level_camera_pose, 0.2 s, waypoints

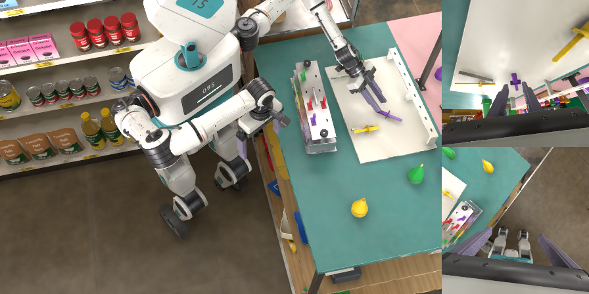R 42 1361 808, 0 100 0, -76 0 -64, 128. L 522 1671 1146, 58 72 -40, 57 0 82, 38. Base. Camera 1728, -5 86 50, 100 6 0
R510840452500600500424500436128 L630918537558572460557500582038 B500500500

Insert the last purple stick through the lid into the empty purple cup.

R511840452 L632922535558571460557500582038
